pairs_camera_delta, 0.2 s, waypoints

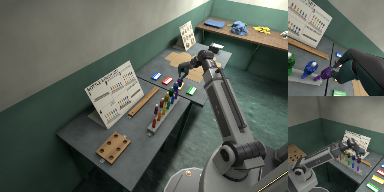R 256 -130 1122, -6 75 66, -63 -54 55, 0, tips 16 39 122, 16 61 122, 7 33 70, -8 29 64, -17 31 57. Base. Camera 874, 6 -75 -66

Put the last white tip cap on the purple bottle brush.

position x=+0 y=+3 z=+3 rotation rx=-0.3 ry=+0.0 rz=+0.1 grip=+1 thumb thumb_x=+2 thumb_y=+11 thumb_z=-4 index index_x=+1 index_y=-9 index_z=-2 middle middle_x=+0 middle_y=+0 middle_z=+0 ring ring_x=+0 ring_y=+0 ring_z=-1 little little_x=+1 little_y=-1 little_z=+2 | base forward=+0 left=+0 turn_left=+0.0
